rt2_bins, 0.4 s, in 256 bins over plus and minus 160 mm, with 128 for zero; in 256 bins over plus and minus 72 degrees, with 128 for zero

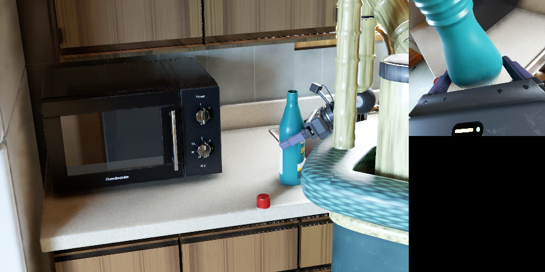R 250 422 301, -17 81 -56, 98 21 0, 110. Camera -1191 -263 913, 78 52 -35, 55 -84 -4

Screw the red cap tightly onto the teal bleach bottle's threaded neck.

0 135 80 166 124 114 143 0
